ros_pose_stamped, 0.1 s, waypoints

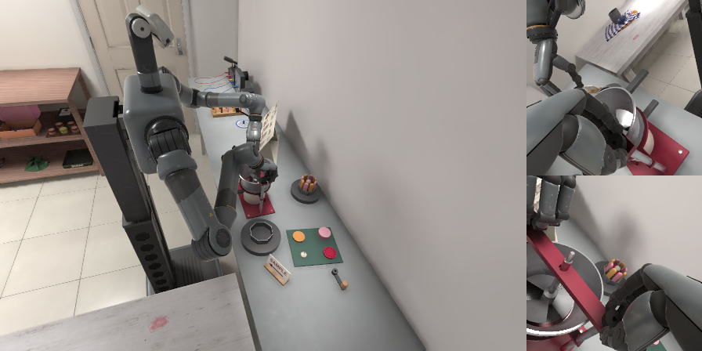R 423 -115 241, 0 1 -100, 96 27 0, 20, tips 17 28 123, 25 65 125, 6 65 124, -14 59 121. L 430 98 242, 1 1 -100, 32 95 1, 18, tips 18 -31 123, 25 -65 124, 6 -66 124, -14 -60 121. Base. Camera 85 -861 1023, 30 67 -68, 94 -34 8
right_pose: {position: {x: 0.4228, y: -0.1147, z: 0.2410}, orientation: {x: -0.602, y: -0.798, z: -0.003, w: 0.000}}
right_gripper: {position: 0.0205}
right_thumb: {thumb_x: 0.0169, thumb_y: 0.0282, thumb_z: 0.1232}
right_index: {index_x: 0.0251, index_y: 0.0648, index_z: 0.1251}
right_middle: {middle_x: 0.0056, middle_y: 0.0655, middle_z: 0.1241}
right_ring: {ring_x: -0.0137, ring_y: 0.0595, ring_z: 0.1211}
left_pose: {position: {x: 0.4300, y: 0.0977, z: 0.2416}, orientation: {x: 0.163, y: 0.987, z: 0.007, w: 0.004}}
left_gripper: {position: 0.0182}
left_thumb: {thumb_x: 0.0176, thumb_y: -0.0309, thumb_z: 0.1228}
left_index: {index_x: 0.0252, index_y: -0.0652, index_z: 0.1243}
left_middle: {middle_x: 0.0056, middle_y: -0.0660, middle_z: 0.1239}
left_ring: {ring_x: -0.0138, ring_y: -0.0605, ring_z: 0.1209}
base: {forward: 0.0000, left: 0.0000, turn_left: 0.000}

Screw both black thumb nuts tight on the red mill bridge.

right_pose: {position: {x: 0.4233, y: -0.1162, z: 0.2395}, orientation: {x: -0.829, y: -0.560, z: 0.003, w: -0.003}}
right_gripper: {position: 0.0052}
right_thumb: {thumb_x: 0.0181, thumb_y: 0.0449, thumb_z: 0.1181}
right_index: {index_x: 0.0241, index_y: 0.0526, index_z: 0.1209}
right_middle: {middle_x: 0.0056, middle_y: 0.0613, middle_z: 0.1229}
right_ring: {ring_x: -0.0139, ring_y: 0.0594, ring_z: 0.1211}
left_pose: {position: {x: 0.4313, y: 0.0971, z: 0.2414}, orientation: {x: 0.478, y: 0.878, z: 0.008, w: -0.002}}
left_gripper: {position: 0.0040}
left_thumb: {thumb_x: 0.0204, thumb_y: -0.0526, thumb_z: 0.1149}
left_index: {index_x: 0.0242, index_y: -0.0526, index_z: 0.1203}
left_middle: {middle_x: 0.0056, middle_y: -0.0603, middle_z: 0.1221}
left_ring: {ring_x: -0.0139, ring_y: -0.0603, ring_z: 0.1209}
base: {forward: -0.0001, left: 0.0000, turn_left: -0.001}
